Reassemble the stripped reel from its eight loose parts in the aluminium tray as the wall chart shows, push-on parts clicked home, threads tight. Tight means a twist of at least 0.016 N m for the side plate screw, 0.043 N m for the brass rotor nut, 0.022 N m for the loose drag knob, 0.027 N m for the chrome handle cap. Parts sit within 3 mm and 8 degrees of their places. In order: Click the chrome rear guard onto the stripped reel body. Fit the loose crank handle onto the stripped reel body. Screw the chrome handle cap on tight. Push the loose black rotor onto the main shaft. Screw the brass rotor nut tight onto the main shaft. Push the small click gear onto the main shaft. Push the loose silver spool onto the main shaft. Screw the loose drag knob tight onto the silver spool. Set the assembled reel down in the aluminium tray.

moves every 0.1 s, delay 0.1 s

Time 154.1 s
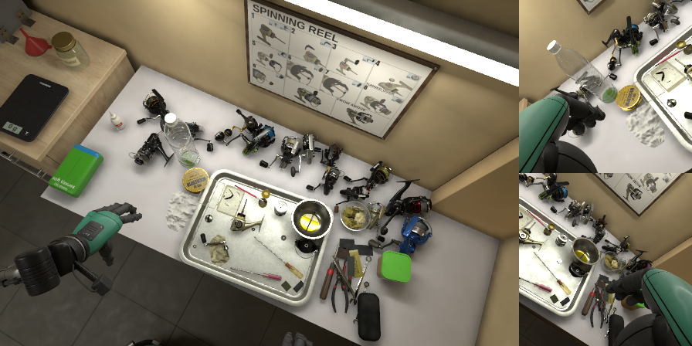C569 R513670220500600500540500592096t515488623i521606624m504606625r487607622l472604602e530652121 L425691284499600500461499408096t515512623i521394624m504394625r487393622l472396602e340681252

hold
B502498500
B508493502
R501500500 B516486504
B524479505
B530473506
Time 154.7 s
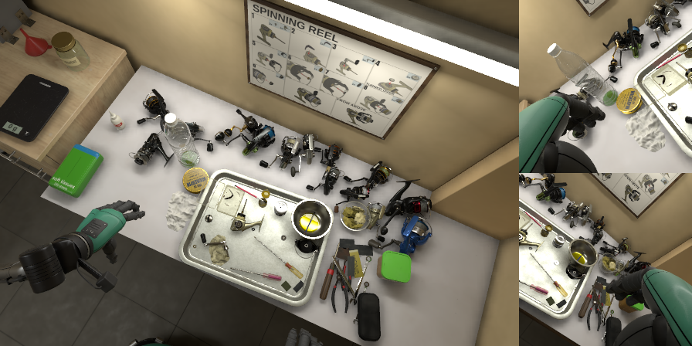C569 R519670224500600500539500592096t515488623i521606624m504606625r487607622l472604602e537652125 L430691287500600500462500408096t515512623i521394624m504394625r487393622l472396602e346681255

B535469507
B537467508
B538467508
B536468508
B533471506
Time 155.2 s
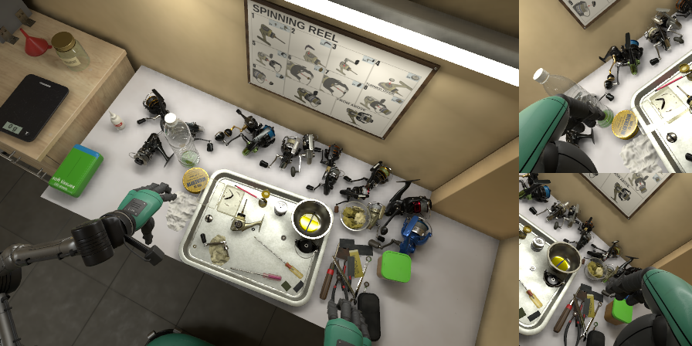C569 R539671237500600500537500593096t515488623i521606624m504606625r487607622l472604602e559652139 L449691298499600500464499407096t515512623i521394624m504394625r487393622l472396602e365681264

L499499499 B527476505
B520482504
B511489503
hold
hold
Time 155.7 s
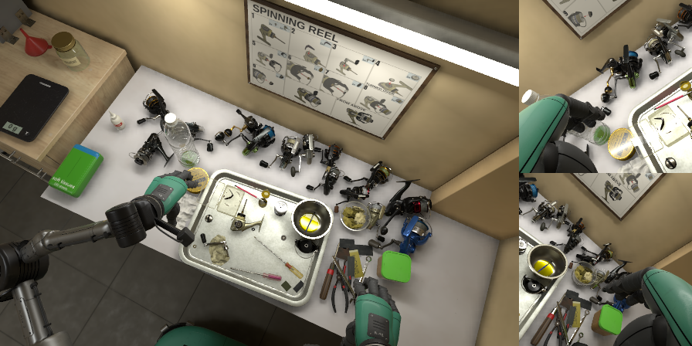C569 R549671244500600500535500594096t515488623i521606624m504606625r487607622l472604602e570652146 L458691303499600499465499406096t515512623i521394624m504394625r488393622l472396602e374681268

hold
hold
hold
hold
hold
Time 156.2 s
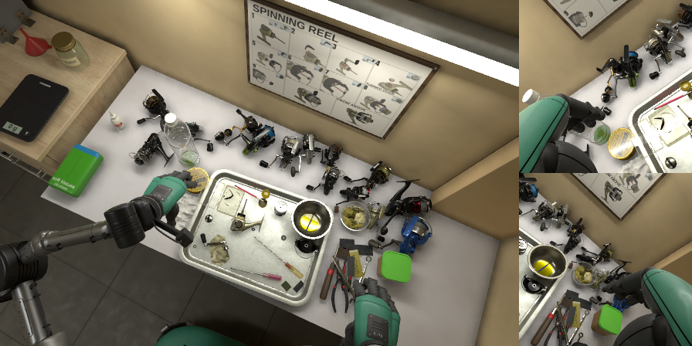C569 R548671244500600500536500593096t515488623i521606624m504606625r487607622l472604602e570652146 L457691303499600499465499406096t515512623i521394624m504394625r488393622l472396602e374681268

hold
hold
hold
R500497499 L500497499
R499489498e496488495 L499489498e506502502
R499479497501500500500e493475492 L499479498501500500500e510500501
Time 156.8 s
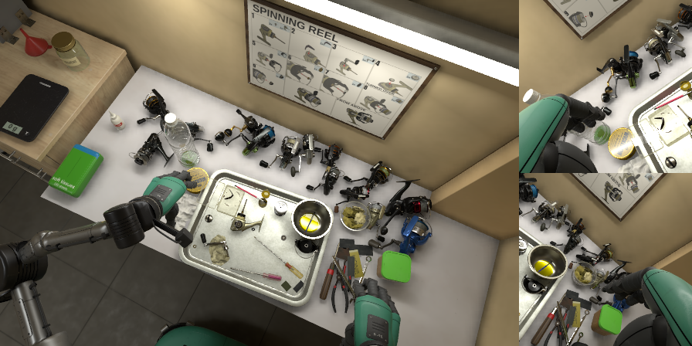C569 R548669244500600500535500594096t515488623i521606624m504606625r487607622l472604602e569650145 L457690303499600500465499406096t515512623i521394624m504394625r487393622l472396602e375681268

R499471497e492465490 L499471498e512494499
R499470497e492463492 L499469498e512490498
R500474499e493465494 L500474499500500500500e510489497
R501478501e494468495 L501479501e508488496
R501481502e495470496 L501482502e508489495
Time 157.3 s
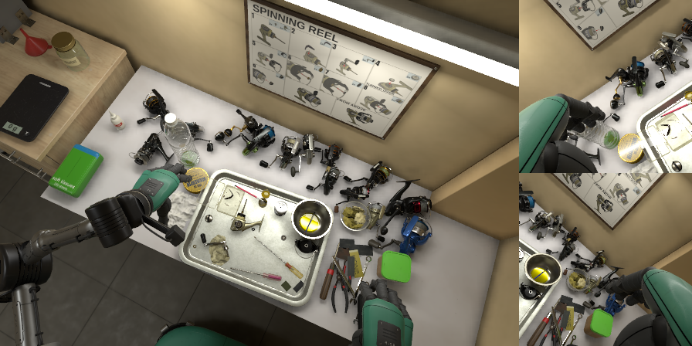C569 R548655243500600501535499594096t515488623i521606624m504606625r487607622l472604602e565633141 L457675302500600501465500406096t515512623i521394624m504394625r487393622l472396602e380676267

R500483502e496471497 L500484502499500500500e509491495
R501489502e498475498 L500490502e508496495
R501497502500500500500 L500498501e507503497
hold
L501503501
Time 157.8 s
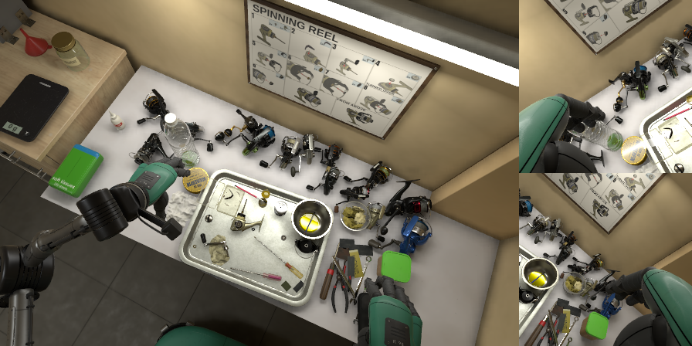C569 R548651243500600500535500594096t515488623i521606624m504606625r487607622l472604602e564623141 L457672303500600499465499406096t515512623i521394624m504394625r487393622l472396602e383675265

R500498501500500500500
hold
hold
Li499500500m500504500
Li498500500m500524497r500516501l500505502
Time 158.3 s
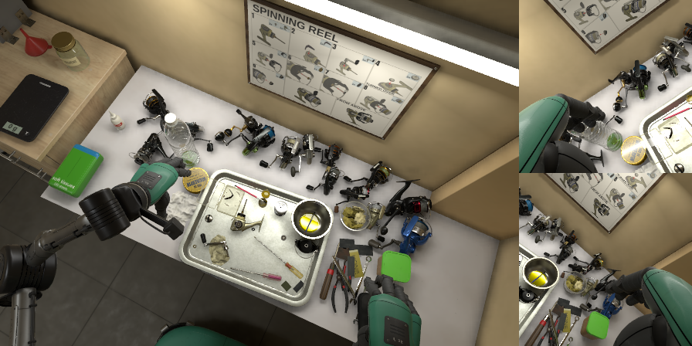C569 R548651244500600500535500594096t515488623i521606624m504606625r487607622l472604602e564623141 L457671303500600500465500406096t515512623i521394624m504395625r487393622l472396602e384675265

Li496500500m501551480r500544493l502529507
Li495500500m502555456r502562465l506558491
Lm502534457r503548448l507558463
Lm501512473r502520457l505533455
Lr501503481l501507467
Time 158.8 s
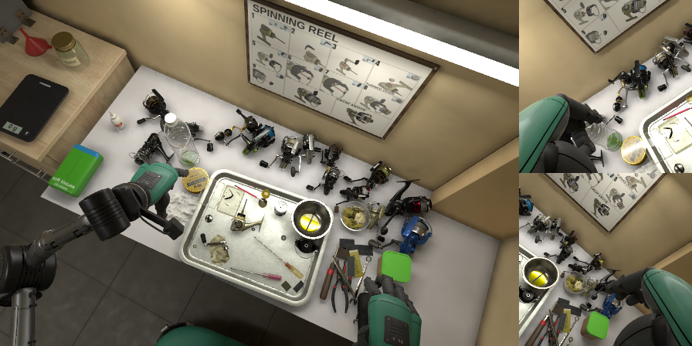C569 R548651244500600500535500594096t515488623i521606624m504606625r487607622l472604602e564623141 L457671303500600500465500406071t515512623i515396624m506455579r490460574l479462573e384675265

Lm500501495l500500489
Lr500500498l501500498
Ri499500500m500496500 Lr500500496l500500498
Ri497500500m500476497r500484501l500495502 Lr500500498l500500498
Ri496500500m501449480r500456492l502471507 Lr500500498
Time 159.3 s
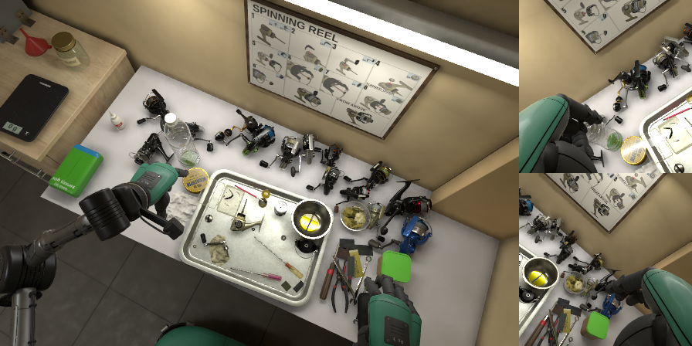C569 R548651244500600500535500594096t515488623i520606624m504599625r487603622l472603603e564623141 L457671303500600500465500406071t515512623i515396624m506456575r490460568l479461561e384675265

Ri495500500m502445456r502438465l506442491 Ll500500499
Rm502466457r503452448l507442463
Rm501488473r502479458l505467455 Lr500500499
Rl501493467
Rm500499495r500500495l500500489
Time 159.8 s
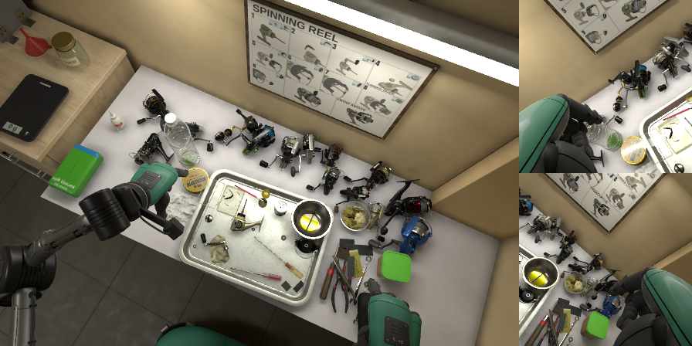C569 R548651244500600500535500594072t515488623i515605624m506544578r490540571l478539565e564623141 L457671303500600500465500406071t515512623i515396624m506456575r490460566l478461560e384675265

Rr500500498l501500498
Rr500500498l501500498
Rr500500498
Rr500500498
Rr500500498l500500499
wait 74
R503500502506502502500t500504501i500490502 L503508504500502500500t500496501i500504501e496500499
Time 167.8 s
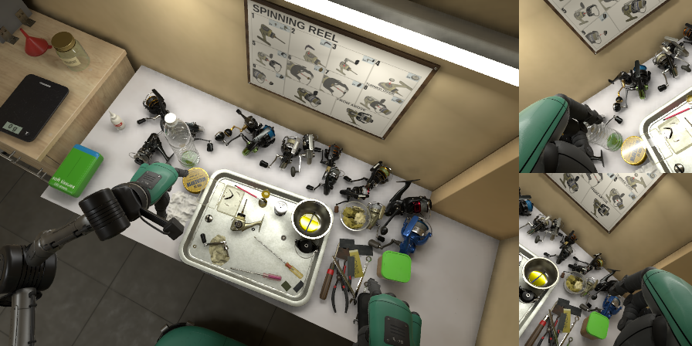C569 R548651244500600500535500594072t515488623i515605624m506544575r490540566l479539560e564623141 L457671303500600500465500406071t515512623i515396624m506456575r490460566l478461560e384675265

R505501505512504503500t500510501i500484501 L506517508500505500500t500490501i500510501e493500498
R506502506516505504500t500511501i500484497 L508522510500506501500t500489501i500512500e492503497
R506501506516505504500t500511500i500488491 L509522510500506500500t500487500i500508499
R506501506516504505500t500510495i501489483 L508522510500506500500t500488500i500509499
R506502507516504505500t500512488i501490486 L508523510500506500500t500487500i500512500
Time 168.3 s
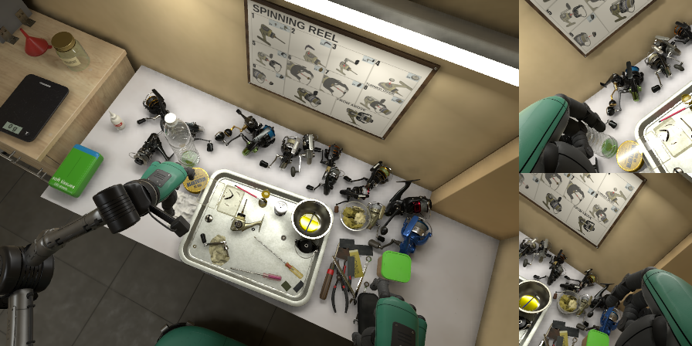C569 R551651247495597522542482589047t515501624i515584619m506544575r490540566l479539560e569634135 L461680307499600499458499409050t515498624i515410625m506456575r490460566l478461560e382677264

R505502507516505504500t500512483i501490492 L508522511500506500500t500487500i500513500
R505502507515505504500t500510487i501490498 L509522511500506499500t500488500i500512500
R506503506516505504500t501511493i501490500 L509521510501506499500t500490500i500512500
R506505506517504503500t501511498i500495500 L508522510501506499500t500491500i500511500
R506506507518504503500t502511499i501496500 L508522510501506500500t500492500i500511500e504513499
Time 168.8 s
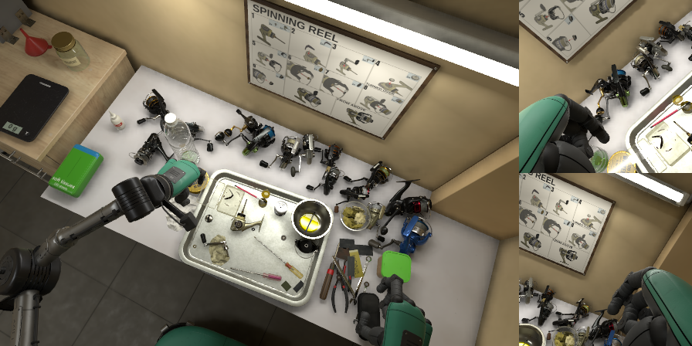C569 R554652251491587549551462577021t516520607i517568608m506544575r490540566l479539560e577655135 L465691312499600500448499415022t515480624i515429625m506456574r490460566l478461560e382682264

R506506508518504503500t500502499i501495498m500500499r500501499l500500499 L509523510500506500500t500491500i500505500
R506506508517505503500t499495500i500498500m501500500r500501500l500501500 L509522511500506500500t500491500i500505500
R507506507517506503500t500499500m501500500l500501500 L508521511500506500500t500497499i500505499
R506508507519505502500t501503500m500500501l500500501 L507521509500506500500t501486495i502518494m500500497r500500498l501499498
R506512507521504501500m499500500 L507522509501506499500t500498500i500501500m500500499r500500499l501500500
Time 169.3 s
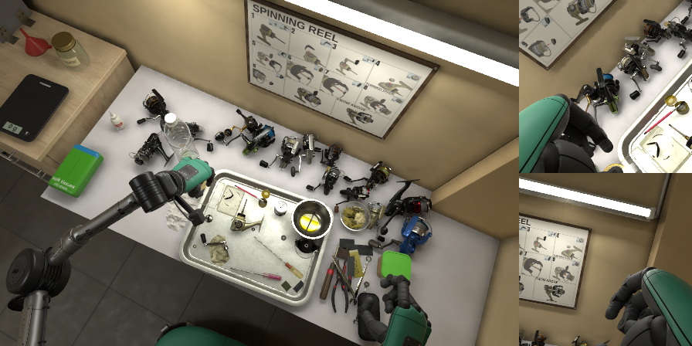C569 R558655256491568573559445558015t517524607i518565608m507544574r490541566l479540560e576691144 L469703318499600500439499421006t515469624i516440625m506456574r490460566l478461560e385687264

R506514508521504500500t500502499i500498499l500499500 L508522510501506499500t501489497i502508497m500500499r500500499l500500499
R506516510520503500500t501509497i502491496m500500497r500500498l501500498 L509522511500506500500t499507502i498491503m500500502r500500501l500500501
R502517511519501499500t500502500i500501500m501500500r500499500l501500500 L509522510500506500500t500499500i500501500m500500501
R499518511518499498500m500500501 L508522510501506500500t501489496i502510496m500500498r500500498l500499499
R497518511517498498500i499505502r500500501l500500501 L508522510501506499500t499502501i499496501m500500501r500500501l500500501
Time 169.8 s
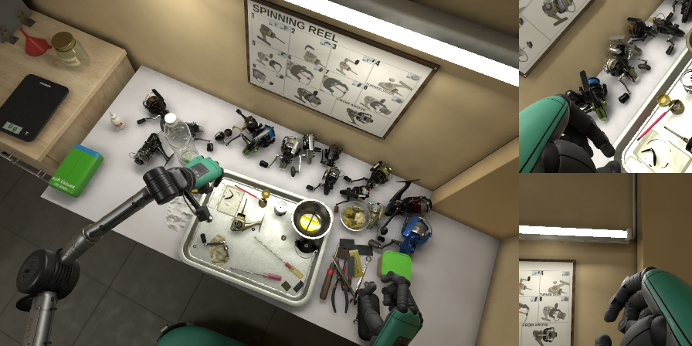C569 R561662261495539592561428534006t518531605i518562606m507543573r490540566l479539559e560718144 L473714323499600500431499428000t515464623i516444624m506456574r490460566l479461559e389691263

R496519512516497497500 L508522510500506499500t499506502m500500501r500500501l500500501
R492520514515495496500 L508522510500506500500
R489520515514492495500 L509522510501506500500
R487520516514491494500 L508522510501506500500
R486520515513490494500 L508522510500506500500
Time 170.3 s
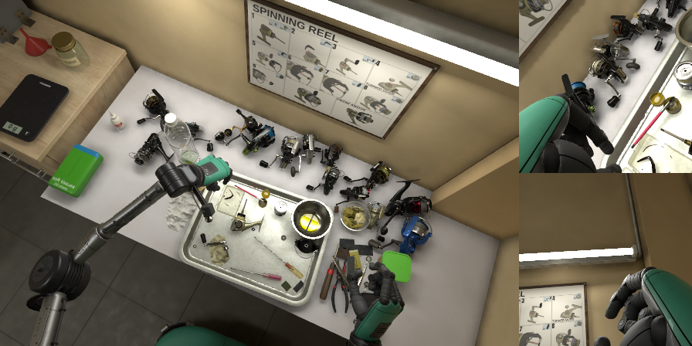C569 R557671268488515598553418519010t517529606i518565608m506543574r490540566l479539560e543731147 L478725328499600500424500435004t515467624i516440625m506456575r490460566l478461560e394694263

R485518513511489495500 L508521510500506500500
R485514511509488495500 L508520509501506500500
R485513510508488495500 L506513505
R485513510507488494500
R485513510507488494500 L500500500500500499500
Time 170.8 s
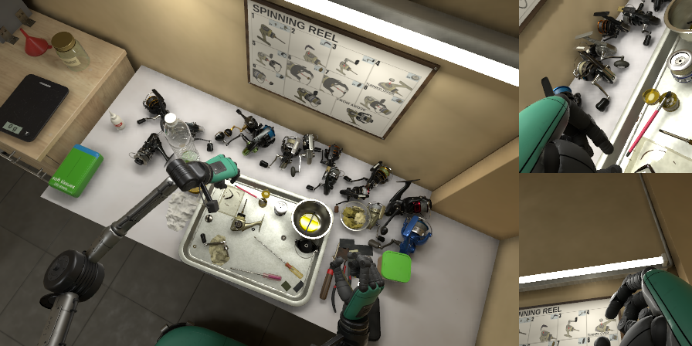C569 R549679275470500595542410514010t517529606i518565608m506543574r490540566l479539560e542732151 L481734332499600500418499442004t515467624i516440625m506456575r490460566l478461560e400695263

R484513510507487494500
R483513510507486494500
R482512509507484494500e511493518
R481512509506483494500
R480512508506483493500
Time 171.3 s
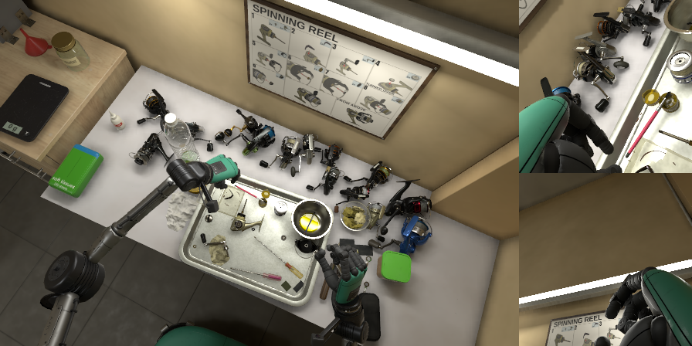C569 R540685279448493585530405510010t517529606i518565608m506543574r490540566l479539560e547729159 L481734332500600500418500442004t515467624i516440625m506456575r490460566l478461560e400695263

R480513508506483493500
R481512508506483493500
R483511507505483493500
R484510504505483493500
R485509502504483494500
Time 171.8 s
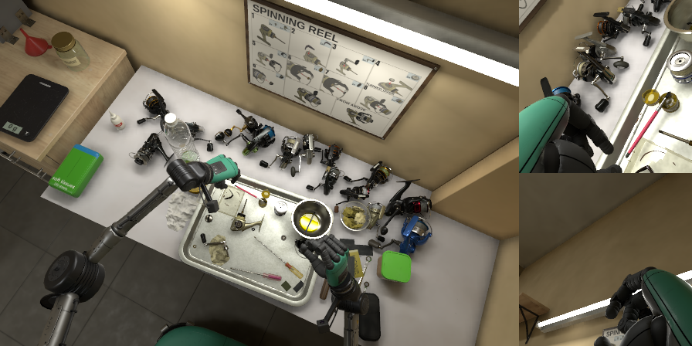C569 R529691282425493566516402507010t517529606i518565608m506543574r490540566l479539560e551724172 L481734332500600500418500442004t515467624i516440625m506456575r490460566l478461560e400695263

R485509502504483494500
R485508504504484494500
R485508504504484494500
R485508504504484493500
R486508503504485494500
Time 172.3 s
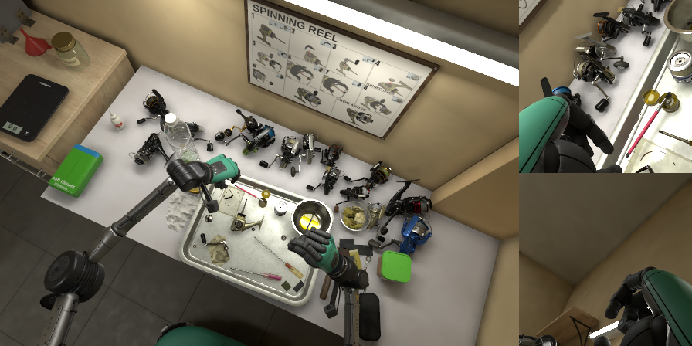C569 R521696283409497541505400503010t517529606i518565608m506543574r490540566l479539560e551719187 L481734332500600500418500442004t515467624i516440625m506456575r490460566l478461560e400695263

R491505502502490496500
R496502500
R500499499500499499500
hold
hold
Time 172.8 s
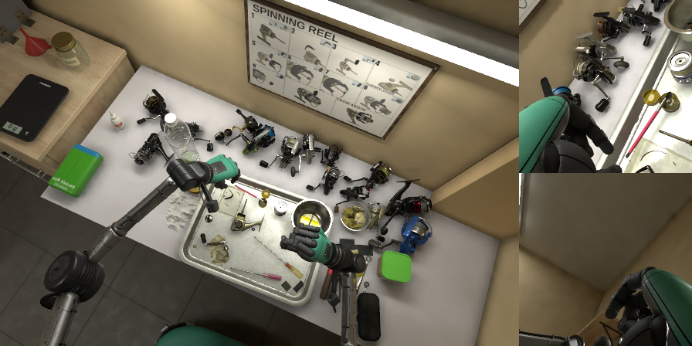C569 R518697283405500530500400500010t517529606i518565608m506543574r490540566l479539560e549716192 L481734332500600500418500442004t515467624i516440625m506456575r490460566l478461560e400695263

L500505500500507500500t500502500i499497500
L501510499500513500500
L501513499500516500500
R500500500 L501513499500516500500i500499500
L501513499500516500500
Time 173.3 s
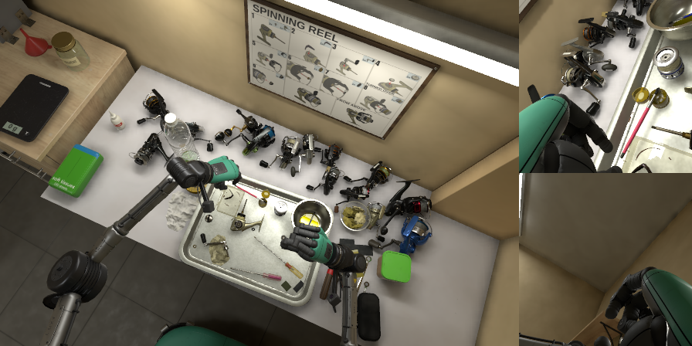C569 R518697283405500530500400500010t517529606i518565608m506543574r490540566l479539560e549716192 L481738332500600500410500457007t515469624i515437625m506456575r490460566l478461560e403696263

L501513498500516500500
L502513498500516500500
L501513498500516500500
L501512499500516500500
L501511499500515500500
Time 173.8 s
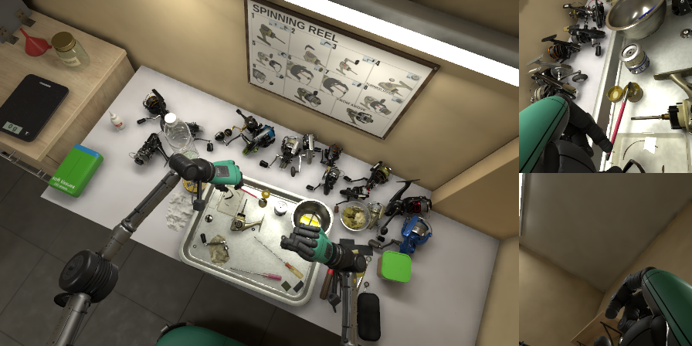C569 R518698283405500530500400500010t517529606i518565608m506543574r490540566l479539560e549716192 L482745331500600500401500484007t515469624i515437625m506456575r490460566l478461560e410695263

L501510499501510500500
L500510499
L499508500
L500507500500500500500
L500507499
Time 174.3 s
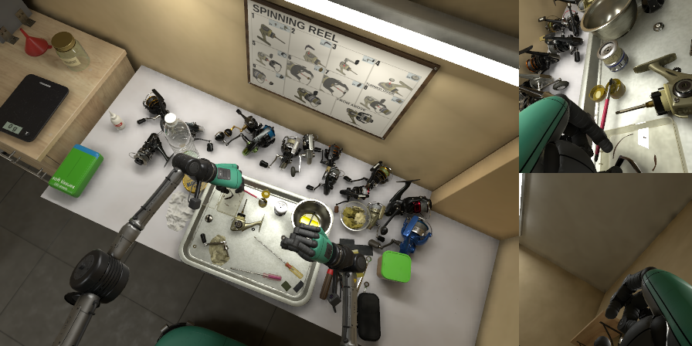C569 R518698283405500530500400500010t517529606i518565608m506543574r490540566l479539560e549716192 L482750331500600501400500495007t515469624i515437625m506456575r490460566l478461560e415694263

L500508499
L500508500
L500507500
L500508500
Li499499500
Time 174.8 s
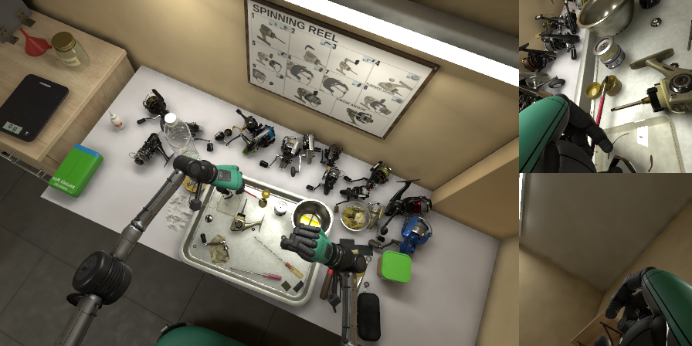C569 R518697283405500530500400500010t517529606i518565608m506543574r490540566l479539560e549716192 L482752331500600501400500496008t515470624i515438625m506456575r490460566l478461560e416694262

hold
Li499498501
hold
L499505500
L499501500i499497501
L500500500
L501501500500499500500i499497500
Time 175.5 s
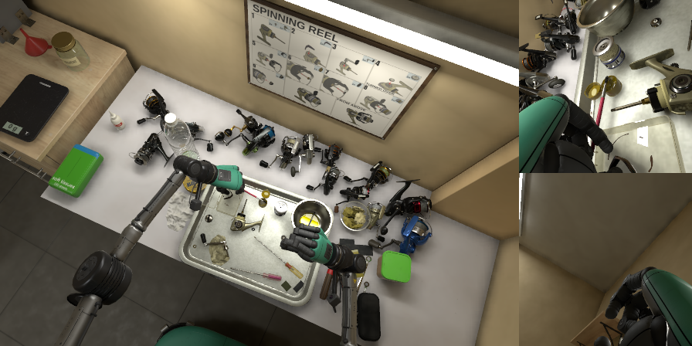C569 R518698283405500530500400500010t517529606i518565608m506543574r490540566l479539560e549716192 L482751331500600501400500496008t515470624i515438626m506456575r490460566l478461560e416694262

L502502499i499497500
L503503499500499500500
L503504499499497500500i499497500
L501504497499493500500
L500505496500490500500t501499500
